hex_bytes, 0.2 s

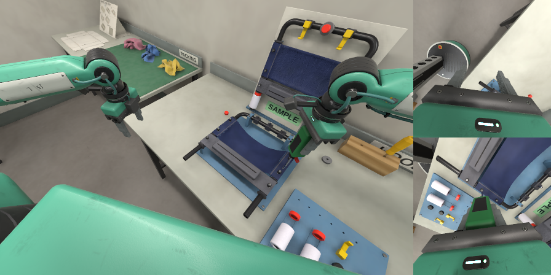R 286 377 280, 1 100 1, -1 -1 100, 42. L -258 401 382, 0 100 0, 27 0 96, 72. Base. Head 15 51. Camera 1451, 0 78 63, 100 0 0

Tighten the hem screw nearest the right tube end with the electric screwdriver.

8207F7892800800800B5D800800800800800800585800800800800800
